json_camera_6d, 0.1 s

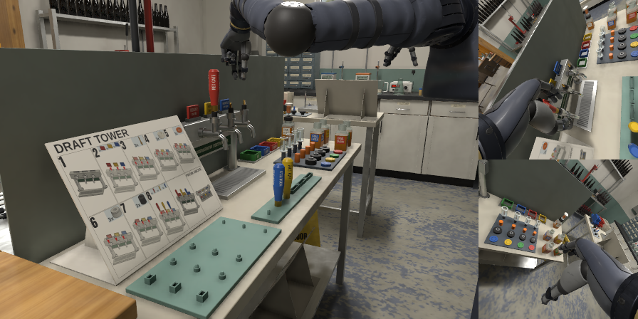R 632 -378 1421, 0 97 26, -65 -19 73, 96, tips 15 -12 123, 21 106 124, 4 106 125, -13 107 122, -28 104 102. L 5 -248 1060, 0 97 26, 25 25 -93, 44, tips 16 -17 124, 24 -76 125, 6 -76 126, -10 -40 66, -22 -39 60. Base. Camera 1233, 0 -97 -26
{"right": {"position": [0.632, -0.378, 1.421], "rotation": [-0.757, 0.172, -0.630, -0.653, -0.194, 0.732], "gripper": 0.096, "thumb": [0.015, -0.012, 0.123], "index": [0.021, 0.106, 0.124], "middle": [0.004, 0.106, 0.125], "ring": [-0.013, 0.107, 0.122], "little": [-0.028, 0.104, 0.102]}, "left": {"position": [0.005, -0.248, 1.060], "rotation": [0.968, -0.066, 0.244, 0.252, 0.252, -0.934], "gripper": 0.044, "thumb": [0.016, -0.017, 0.124], "index": [0.024, -0.076, 0.125], "middle": [0.006, -0.076, 0.126], "ring": [-0.010, -0.040, 0.066], "little": [-0.022, -0.039, 0.060]}, "base": [0.000, 0.000, 0.000]}

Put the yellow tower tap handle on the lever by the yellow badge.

{"right": {"position": [0.632, -0.378, 1.422], "rotation": [-0.757, 0.172, -0.630, -0.653, -0.194, 0.732], "gripper": 0.096, "thumb": [0.015, -0.012, 0.123], "index": [0.021, 0.106, 0.124], "middle": [0.004, 0.106, 0.125], "ring": [-0.013, 0.107, 0.122], "little": [-0.028, 0.104, 0.102]}, "left": {"position": [0.035, -0.214, 1.060], "rotation": [0.869, -0.136, 0.475, 0.494, 0.223, -0.840], "gripper": 0.044, "thumb": [0.016, -0.017, 0.124], "index": [0.024, -0.076, 0.125], "middle": [0.006, -0.076, 0.126], "ring": [-0.010, -0.040, 0.066], "little": [-0.021, -0.039, 0.060]}, "base": [0.000, 0.000, 0.000]}
